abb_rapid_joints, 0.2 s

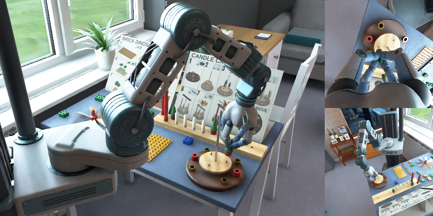R joints 38 -38 28 104 -10 53 -98, 559 -59 134, -9 10 -99, -27 95 12, 9, tips 0 -11 156, 15 0 156, 0 17 157, -13 0 155. Torso joints 581. Base. Camera 13 -764 757, 33 80 -50, 92 -38 0
MoveAbsJ [37.7,-38.4,28.2,103.6,-9.6,53.0,-98.1], vmax, fine, tool0;
g_MoveTo 9.0;
Set_thumb [0.0,-11.4,155.8];
Set_index [15.3,0.0,156.3];
Set_middle [0.0,16.7,156.7];
Set_ring [-12.7,0.0,155.5];
Set_torso [580.8];
Set_base [0.0,0.0,0.0];

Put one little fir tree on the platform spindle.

MoveAbsJ [37.7,-38.5,29.0,104.1,-9.3,52.1,-98.3], vmax, fine, tool0;
g_MoveTo 0.0;
Set_thumb [0.0,-2.6,151.0];
Set_index [-0.7,2.0,147.3];
Set_middle [0.0,-2.3,146.7];
Set_ring [-0.7,2.0,149.5];
Set_base [0.2,0.0,0.0];
